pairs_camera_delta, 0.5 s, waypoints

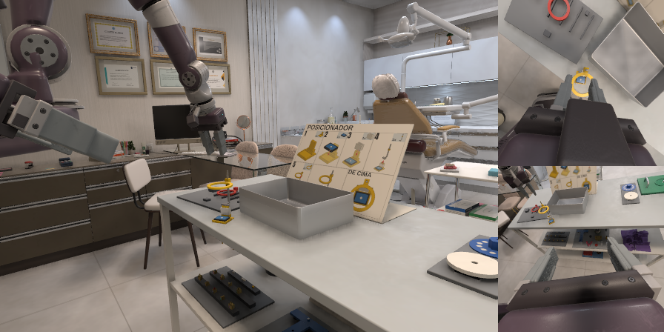R -196 -26 359, 56 35 75, 77 11 -63, 94. L -97 -48 906, 21 85 49, 90 3 -44, 34. Base. Camera 320, -4 -98 -17

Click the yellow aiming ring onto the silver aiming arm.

R: position x=+0 y=+0 z=+0 rotation rx=+0.0 ry=+0.1 rz=+0.0 | L: position x=-15 y=-4 z=-12 rotation rx=-0.2 ry=-0.1 rz=+0.3 | base forward=+0 left=+0 turn_left=+0.0
